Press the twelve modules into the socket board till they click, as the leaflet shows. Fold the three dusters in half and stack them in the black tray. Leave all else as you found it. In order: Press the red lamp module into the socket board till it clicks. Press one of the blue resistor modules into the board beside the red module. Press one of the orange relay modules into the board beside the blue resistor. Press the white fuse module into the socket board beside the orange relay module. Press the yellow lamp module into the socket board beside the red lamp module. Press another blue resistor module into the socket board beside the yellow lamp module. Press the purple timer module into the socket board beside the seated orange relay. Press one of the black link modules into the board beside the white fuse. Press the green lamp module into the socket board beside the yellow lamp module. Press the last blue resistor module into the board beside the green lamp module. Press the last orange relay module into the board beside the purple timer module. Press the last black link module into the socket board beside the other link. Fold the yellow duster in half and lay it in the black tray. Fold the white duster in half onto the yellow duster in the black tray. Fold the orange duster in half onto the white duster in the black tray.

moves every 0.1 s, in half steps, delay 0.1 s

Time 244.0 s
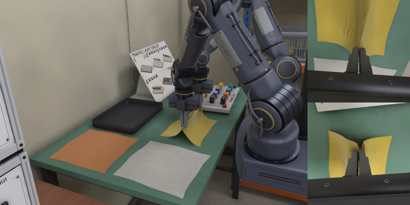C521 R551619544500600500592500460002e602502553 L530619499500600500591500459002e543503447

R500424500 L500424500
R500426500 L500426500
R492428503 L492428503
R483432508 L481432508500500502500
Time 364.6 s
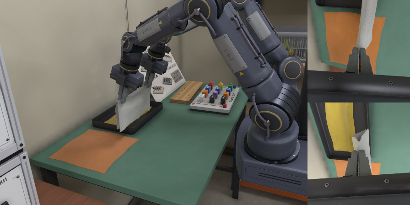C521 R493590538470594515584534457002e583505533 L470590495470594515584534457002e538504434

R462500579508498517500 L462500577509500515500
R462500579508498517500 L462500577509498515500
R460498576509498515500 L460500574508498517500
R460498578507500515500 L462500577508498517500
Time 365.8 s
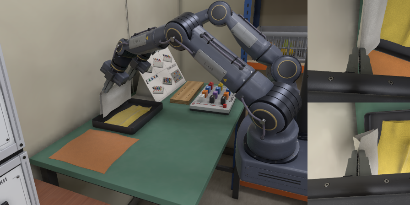C521 R469595583449582525574557464002e572521550 L447595539449582525574557464002e527526467

R488520517 L488520515
R493514511 L491514509
R498508504 L496508504
hold
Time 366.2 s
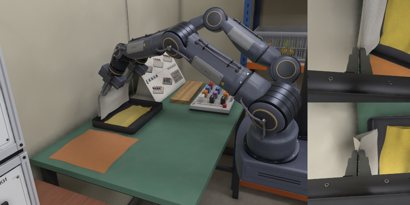C521 R466600587449582525574557464002e568527553 L444600543449582525574557464002e525533471

L502498498
hold
hold
hold
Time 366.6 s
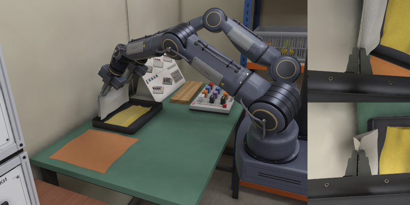C521 R466600587448582525574557464002e568527553 L444600544449582525574557464002e525533471

hold
L502498496
R500496498
hold
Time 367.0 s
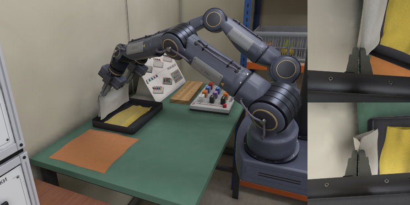C521 R466600587448582525574557464002e568527552 L444600543449582525574557464002e525533471

hold
R502498498
hold
R502498498
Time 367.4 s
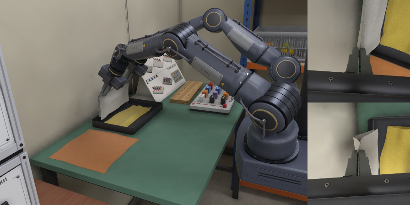C521 R466600587448582525574557464002e568527552 L444600543449582525574557464002e525533471

hold
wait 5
R504502498 L502504496
R504508498 L502510496
R504516496 L504516496
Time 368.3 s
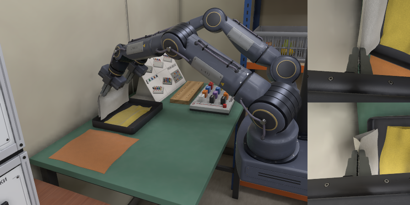C521 R466600587448582525574557464002e568527552 L444601543449582525574557464002e525533471

R506522497 L506520497
R513524493e501504508 L513524493
R519524492e503498506 L519524490
R525520489 L525520487
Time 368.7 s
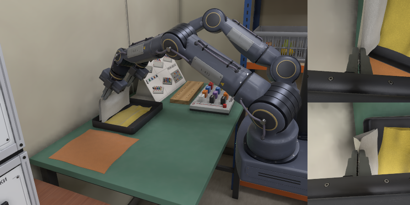C521 R467605586449582525574557464002e568527553 L445605543449582525574557464002e525533471

R530518485 L530518483
R532516483 L532516483
R534520485 L532518483
R532518485 L530518485
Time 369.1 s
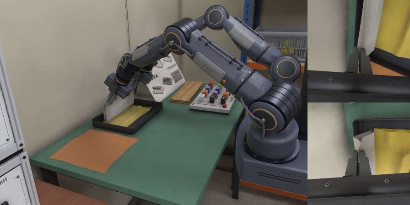C521 R472609584448582525574557464002e570524552 L451609540449582526573557464002e527528470

R530520485 L530520485
R530520485 L530520485
R529520487 L530520485
R527522487 L528522485
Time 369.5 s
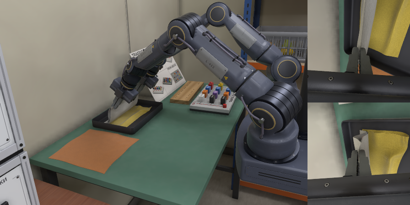C521 R479614580448582525574558464002e572520549 L457614537448582526573557464002e531524471

R527524487 L525524487
R525526487 L524526486
R523528488 L524528486
R521530490 L521530488
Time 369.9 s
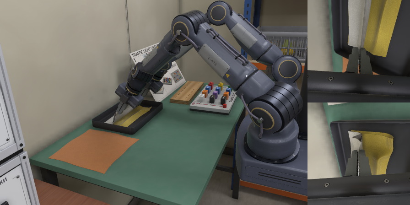C521 R484620578448582525574557464002e571519546 L462620534449582526573557464002e534523473

R519528492 L519530490
R517526494 L515526491
R513522493 L513522493
R509516495 L509514495
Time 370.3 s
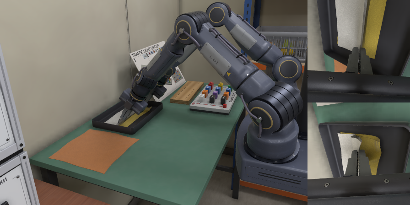C521 R488626576448582525574557464002e569520544 L466626532449582526573557464002e536524476

R506510497 L507510495
L504506496
hold
hold
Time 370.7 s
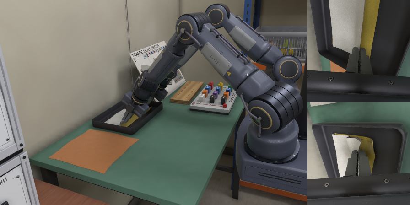C521 R489628576448582525574557464002e568521543 L467628532449582525574557464002e536525477

hold
R504498498500500500511 L502498498500500500511
R504500498500500500524 L504498496500500500524
R506500497 L506498497
R506498497 L506498497
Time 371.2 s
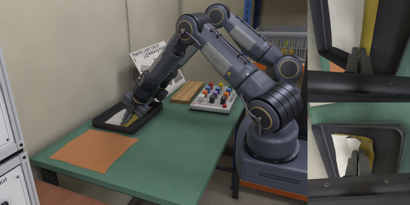C521 R489628576449582525574557464017e568521543 L467628531449582525574557464018e537524477

hold
R504496496 L504496496
R504494496 L506494497
R506492497 L506492497
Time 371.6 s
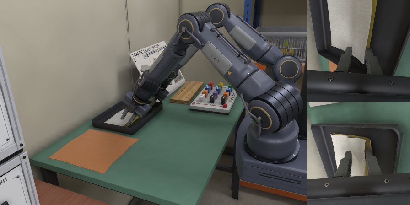C521 R490628575448582525574557464026e569520542 L468628531449582525574557464026e537524477

R508490497 L508490497
R511488495 L509488495
R513484491 L513482493
R517478490 L517478490
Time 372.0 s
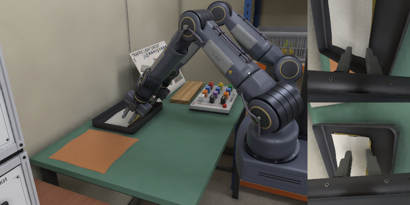C521 R492625574448582525574557464026e571518541 L470626530449582525574557464026e539521476

R521474488 L521474488
R521472490 L523472490
R519470490 L521470490
R517468492 L517468492
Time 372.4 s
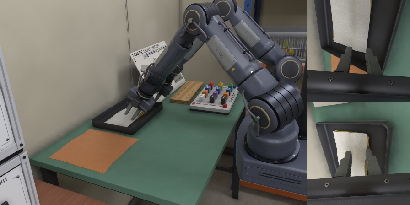C521 R496620572448582525574557464026e575513540 L474620528449582526574557464026e543516474

R513466493 L511466493
R509464495 L509466495
R506464497 L506464497
R504464496 L506464497
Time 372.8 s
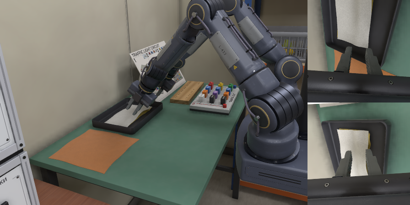C521 R497614571448582525574557464026e579509539 L475614528449582525573557464026e544513471

R504466496 L504466496
R504468496e521490510 L504470496
R504474498 L502474498
R502482500 L502480498
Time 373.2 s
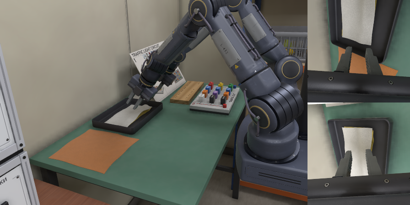C521 R498607571448582525574557464026e585506541 L476607527449582525574557464026e545509465

R502490498
hold
R502498498
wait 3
R499500486498500498500 L499498486498500498500
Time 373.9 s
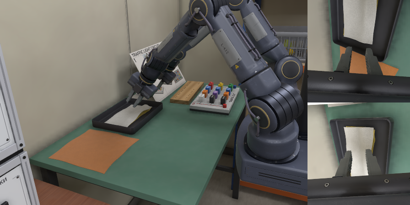C521 R498605571448582525574557464026e586505541 L476606527449582525574557464026e545509465

R497500472497500494500 L497498472497500494500
R493500453495500489500 L493500453495500489500
R490500441493500485500 L492500441493498487500
R487500426492500483500 L489500427492498483500
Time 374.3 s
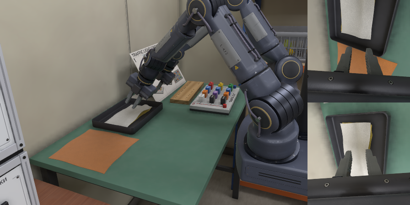C521 R497606564453585523577552463026e584506539 L475606520453585523577552462026e541508457

R488500418490500481500 L488500418492500479500
R487500410490498479500 L487502412490500477500
R485500408490498477500 L487502410488500477500
R485500408490498477500 L487500410488500479500
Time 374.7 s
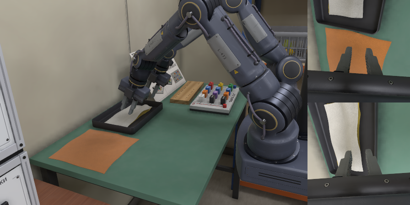C521 R494606549464592517583540460026e580508535 L472606506464592517583540460026e536508446

R487502410488500477500e462530482 L485498408490498479500
R485504410488500479500 L485502408490498477500
R483506414490500479500 L485506412490498477500
R479512411490498477500 L479512413488500477500
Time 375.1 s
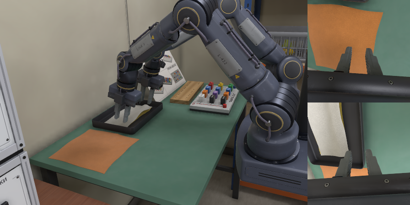C521 R490607528482598509588520458026e570515528 L469607484482598509588520458026e530510433

R474518417490498479500 L474518419488500479500e469528489
R470526421490498481500 L470528421490498481500
R465532426490500483500 L467534426492498483500
R465540434 L465540432495500489500
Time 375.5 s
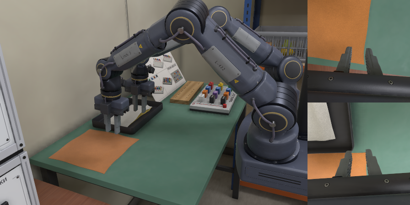C521 R485611513496600503591505458026e561525522 L463611469495600502590505458026e525515431

R466546440498500498500 L466544442
R475548453 L474548455
R483550468 L483550470
R489542485 L491542485
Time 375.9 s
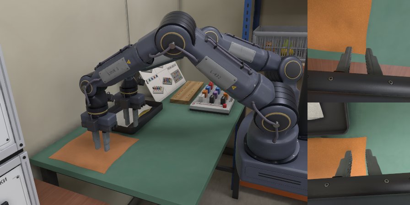C521 R477621499500600500591500458026e551544513 L456622456500600501591500458026e517524428

R497532494 L499530494
R500516500 L502514498
hold
L502498500
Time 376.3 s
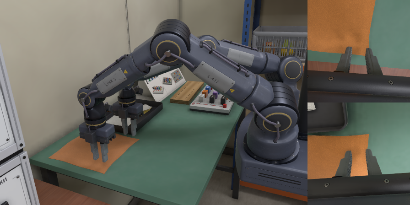C521 R476627498500600500591500458026e550547512 L455627454500600500591500458026e516526428

hold
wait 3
R506498503 L504496504
hold
R504498502
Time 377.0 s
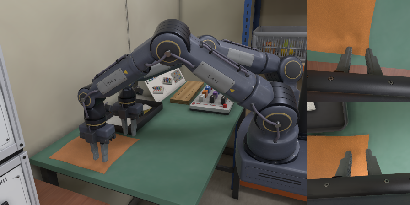C521 R476627498500600500591500458026e550547513 L455627455500600500591500458026e516526428

L502498500
hold
L502500500
R502504502 L502506500
R502512502 L500512502
R502518502 L500518502
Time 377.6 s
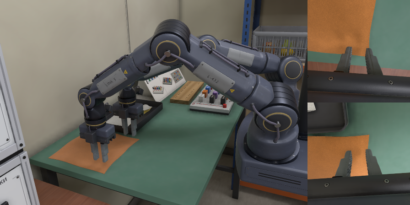C521 R476628498500600500591500458026e550547513 L455628455500600500591500458026e516527428

R502520502 L500522502
R500520502 L500520500498500500500
R500518502 L500516500
R502514502 L500514502
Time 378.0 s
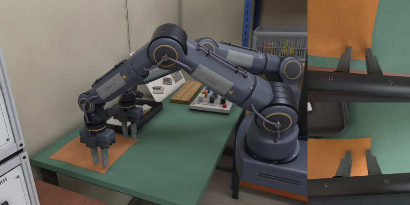C521 R475632498500600500591500458026e549550513 L454632455500600500591500458026e514529429

R502512500 L502512500
R504510500 L502508500
R504504500 L502504500
R508500499 L506504497
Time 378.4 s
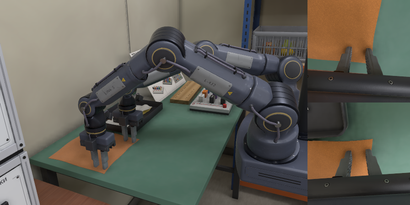C521 R475635499500600500591500458026e549552513 L454635455500600500591500458026e513531429

R513500495 L513504495
R521500492 L521504490
R525500489 L529504487
R534500485 L536504484
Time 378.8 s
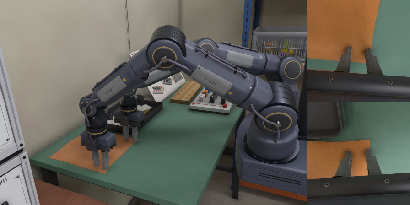C521 R478635498500600500591500458026e550547512 L456635454499600500591500458026e514529428

R536500484 L538504482
R538500482 L540504480
R536500484 L540504480
R536500484 L540504480
